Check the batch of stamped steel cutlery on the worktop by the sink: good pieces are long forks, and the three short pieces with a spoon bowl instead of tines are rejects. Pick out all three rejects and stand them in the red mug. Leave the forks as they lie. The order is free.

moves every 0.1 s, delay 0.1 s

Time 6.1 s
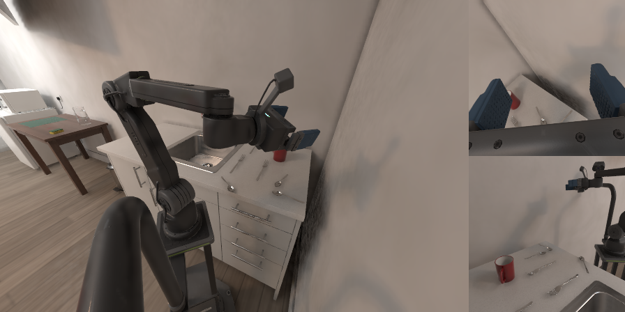C530 R538531337590508543540525412094

hold
R501503503500499502500
R503509509500496504492
R507518518499492509500
R510528528498488515487
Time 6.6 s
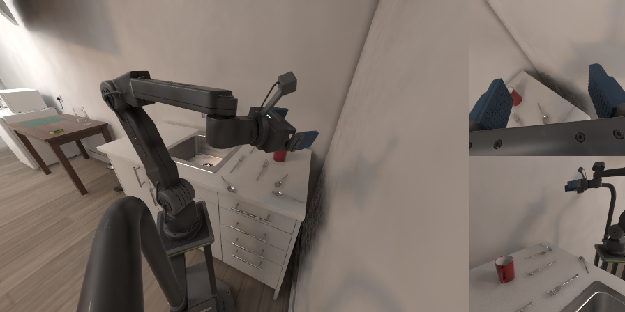C530 R540537343585517550544529415082

R513537537496485519500
R515543543493483522492
R516546546490483522500
R516547546488484521492
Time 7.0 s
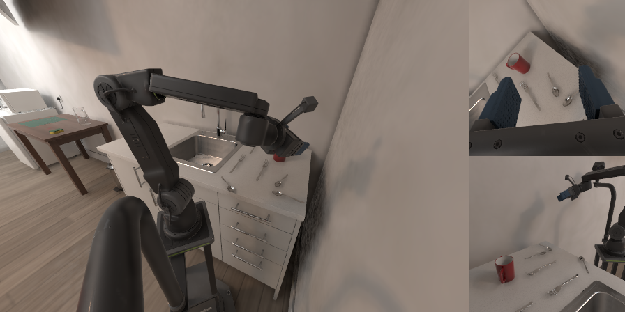C530 R546553359564544563553535423070

R516547545486485519500
R516546544485486517491
R516546543484487514500
R517546542483488511492
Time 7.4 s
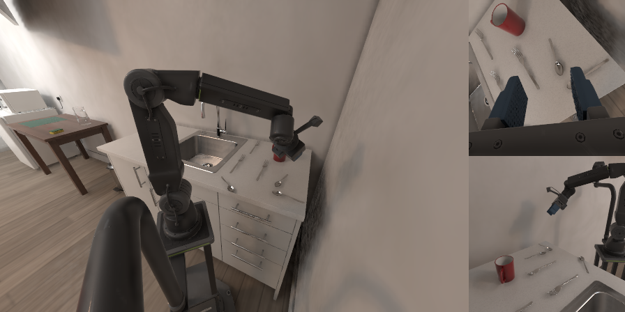C530 R554576381533574559561531428049

R518545542482490508500
R518544542482491505495
R519544542482492503500
R520544542483492501500
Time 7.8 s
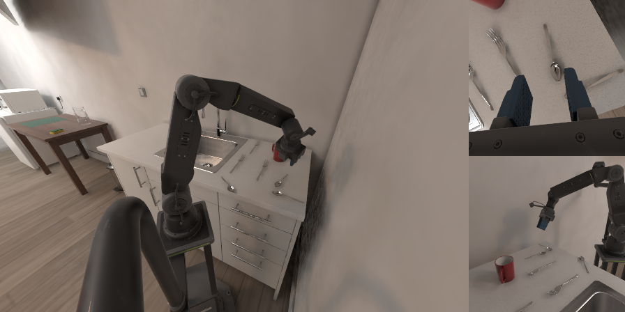C530 R561593397520588543568519429040

R519541539485493498500
R517536534487495497500
R513528526490496497500
R509518517494497497497
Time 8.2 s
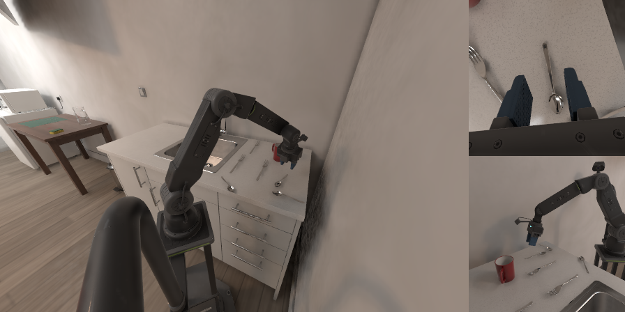C530 R568609413520595525575502434040

R506509509
R503503503499500499500
hold
hold
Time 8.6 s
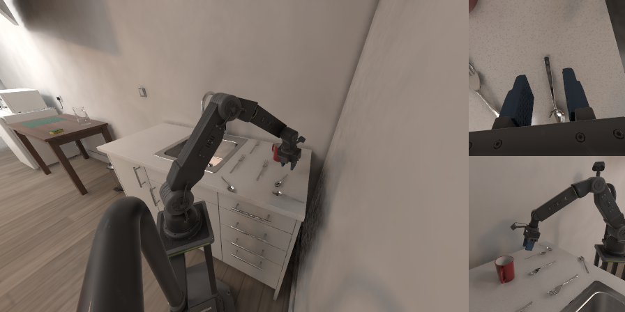C530 R569611415521595524576500435037

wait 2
R500505500
R500510501500500500492
R501518503
R502524505500499500489
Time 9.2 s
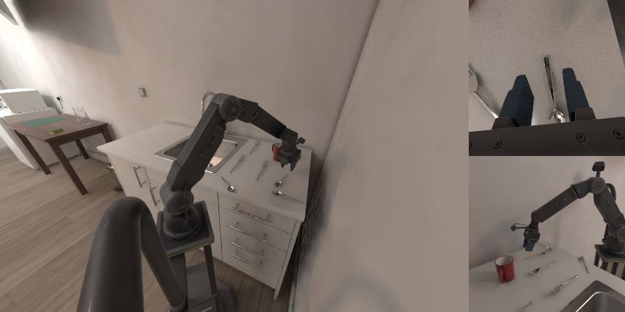C530 R569614415521595524576500435037

R502525505
R503521504
R504516504
R503512504
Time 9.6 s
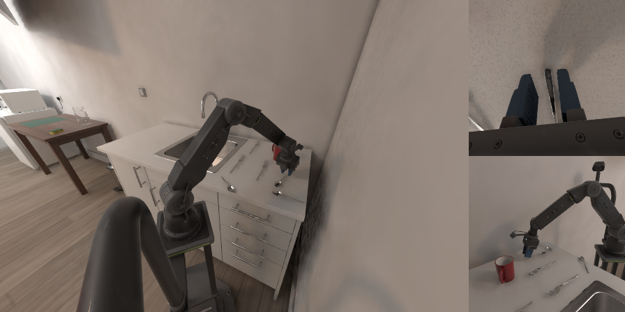C530 R570624417521595524576500435026

R502508503
R501505501
hold
hold
R501502501501500500485
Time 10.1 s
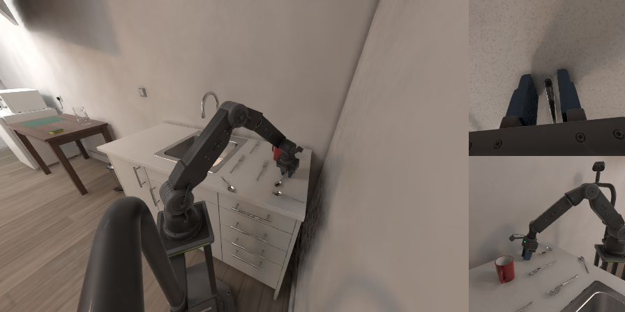C530 R571626418520595524576500435027

R501501501501500500473
hold
R501501501500500499500
hold
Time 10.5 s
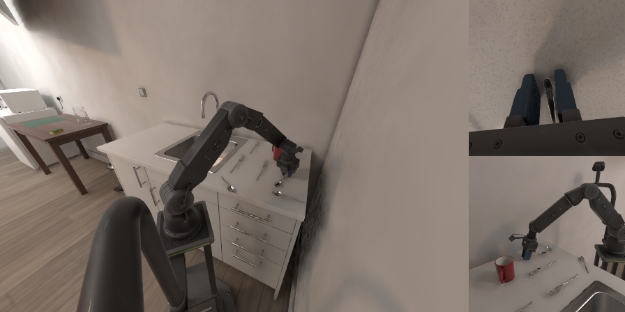C530 R571626418520595524576500435012

hold
hold
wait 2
R499497500
R499492501501500500500
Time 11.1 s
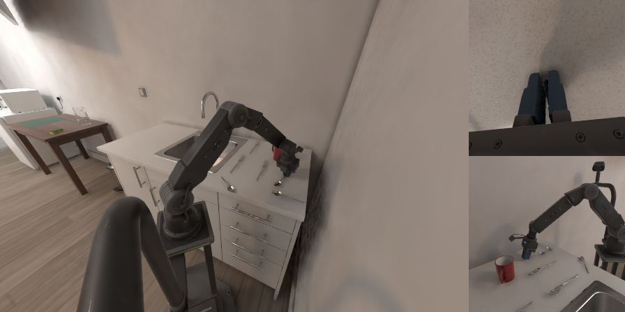C530 R571625418521595525576500435008

R498484503503499501500
R497477506505497502500
R494471510511494502500
R492468514516492503500
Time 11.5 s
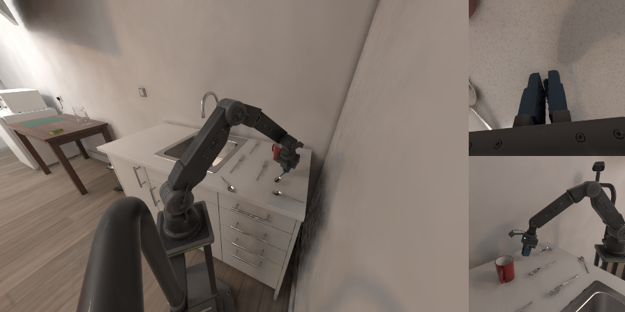C530 R569616421518592534579507439008

R490467516521489502500
R489466518525488500500
R489465519528488497500
R489464519530489495500
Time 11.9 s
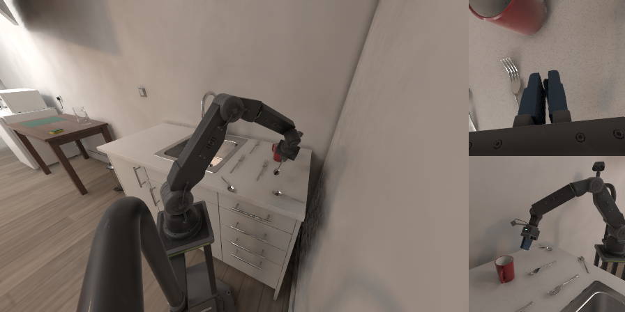C530 R565602428510574566588525459008

R490464518530492492500
R491463518530494489500
R491463517529497486500
R491463516528501484500
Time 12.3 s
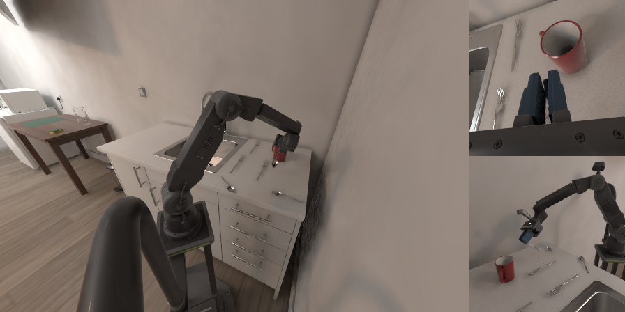C530 R560584437513532594595522479008

R492463516527505483500
R493464514525508483500
R494468511520510484500
R495473510516510486500
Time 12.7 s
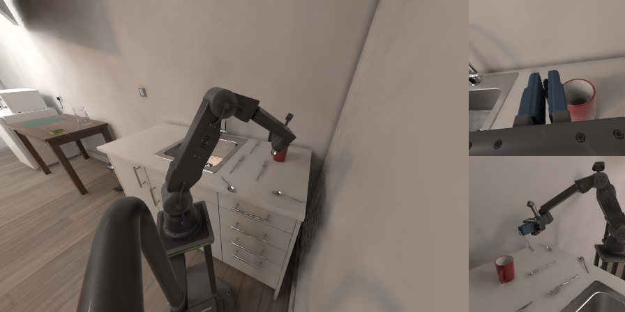C530 R557569443528495596596506472008

R496481507511508490500
R498488504506506493500
hold
hold
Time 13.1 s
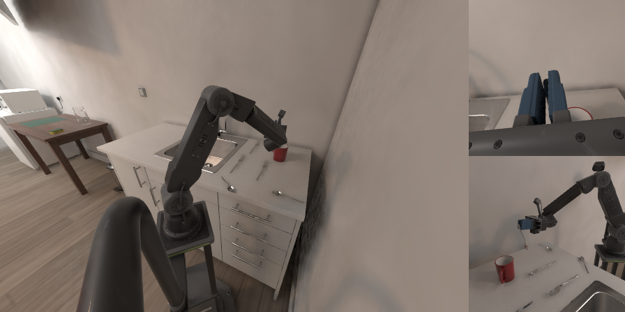C530 R556565444534485593594500466008

hold
hold
R503501504
R508502510
R514503517
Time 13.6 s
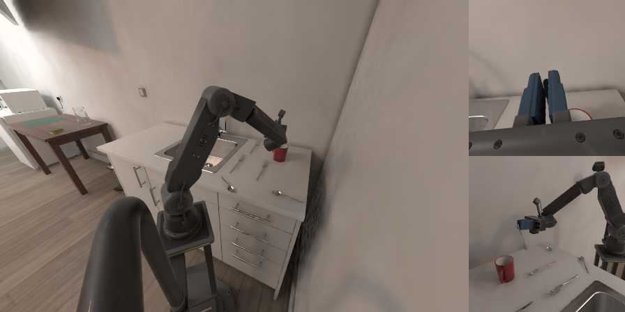C530 R559565447534485593594500466008

R520505523
R523506528
R524507529
R521511525
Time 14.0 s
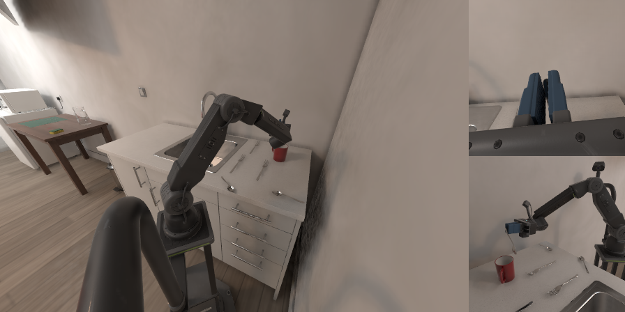C530 R567568458534485593594500466008

R517517520
R511526512
R505533505
R501535501
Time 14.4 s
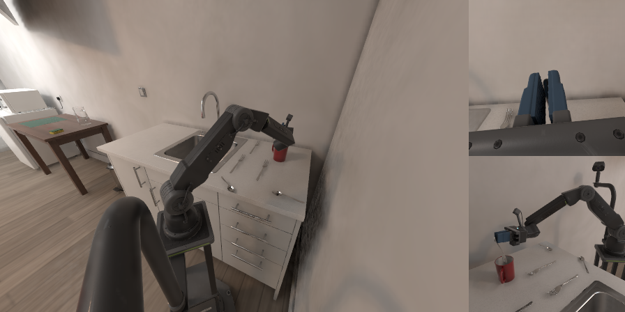C530 R572580464534485593594500466008

R500534500
R500528500
R500521500
R500514500
